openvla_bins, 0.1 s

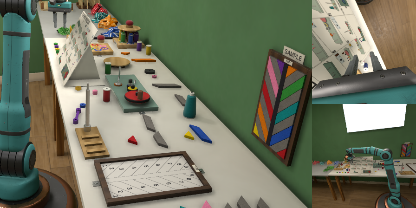R -495 -406 1998, -8 91 40, -100 -5 -8, 35. Base. Camera 690, 8 -91 -41

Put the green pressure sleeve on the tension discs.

120 134 149 128 128 128 81 128 128 128
